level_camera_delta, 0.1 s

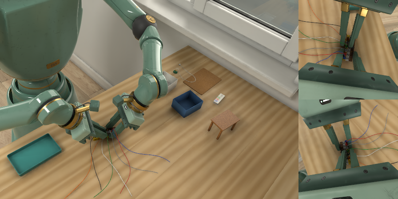R -67 682 507, 60 76 24, 37 1 -93, 13. L -39 695 529, -55 81 -20, -35 0 94, 29. Camera 712, 9 71 70, 99 -12 0

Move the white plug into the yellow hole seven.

R501501499500500500500 L500509500501500499472
